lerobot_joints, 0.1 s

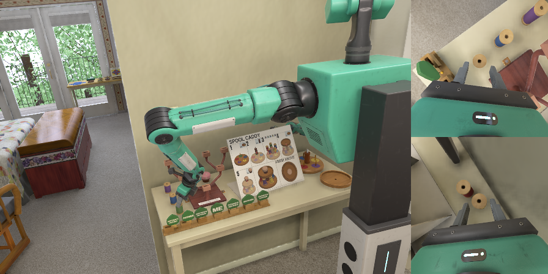R joints 44 13 -62 64 -114 52 -40, 667 28 52, 17 55 -82, 96 -28 1, 50. L joints 43 88 -96 109 -152 44 111, 362 605 69, 28 32 -91, 77 -64 1, 50. Torso joints 787. Base. Camera -795 676 849, 91 -17 -38, -21 -97 -9
{"right_j1.pos": 44.1, "right_j2.pos": 13.2, "right_j3.pos": -61.8, "right_j4.pos": 63.8, "right_j5.pos": -114.1, "right_j6.pos": 52.3, "right_j7.pos": -40.0, "right_grip.pos": 46, "left_j1.pos": 42.6, "left_j2.pos": 88.3, "left_j3.pos": -95.7, "left_j4.pos": 109.0, "left_j5.pos": -152.2, "left_j6.pos": 43.9, "left_j7.pos": 110.6, "left_grip.pos": 46, "t1.pos": 787.0, "forward.pos": 0.0, "left.pos": 0.0, "turn_left.pos": 0.0}

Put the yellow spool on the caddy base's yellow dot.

{"right_j1.pos": 44.1, "right_j2.pos": 11.2, "right_j3.pos": -62.1, "right_j4.pos": 60.3, "right_j5.pos": -114.0, "right_j6.pos": 50.9, "right_j7.pos": -41.6, "right_grip.pos": 46, "left_j1.pos": 42.6, "left_j2.pos": 88.3, "left_j3.pos": -95.7, "left_j4.pos": 109.1, "left_j5.pos": -152.3, "left_j6.pos": 43.9, "left_j7.pos": 110.6, "left_grip.pos": 46, "t1.pos": 787.1, "forward.pos": 0.1, "left.pos": 0.0, "turn_left.pos": 0.0}
